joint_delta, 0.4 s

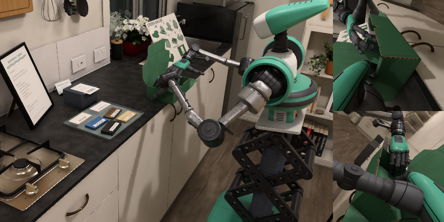R joints 55 34 -38 87 99 -71 -59, 548 -67 932, 11 36 -93, 4 93 37, 86, tips 122 1 32, 21 95 127, 4 110 125, -12 106 122, -36 114 95. L joints 40 40 -25 108 67 -64 -66, 573 142 929, 61 -1 -79, -4 100 -5, 51, tips 15 -13 124, 21 -80 125, 4 -80 125, -12 -81 122, -28 -83 110. Torso joints 230. Base. Camera -107 1498 1631, 37 -81 -46, -90 -44 6

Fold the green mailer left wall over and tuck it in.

R511503504504504489519500t500499500i500501500m500500500r500500500l500500500 L519492490488501475521501t500501500i500500500m500500500r500500500l500500500 B500500500
